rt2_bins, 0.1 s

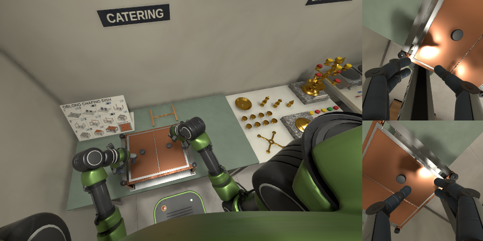R 394 -85 316, -1 -3 -100, -72 -70 3, 43, tips 0 -31 146, 12 30 147, -12 30 147. L 343 192 316, -1 2 -100, 39 -92 -2, 44, tips 0 31 146, 12 -30 147, -12 -30 147. Base. Camera 97 -17 1026, 52 -13 -85, -25 -97 0

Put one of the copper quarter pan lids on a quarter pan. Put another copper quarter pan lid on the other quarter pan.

0 127 127 128 128 128 128 167 128 128 128 128 128 128 128 128 128 127 129 129 128 127 129 166 128 128 128 128 128 128 128 128 128 128 128 128
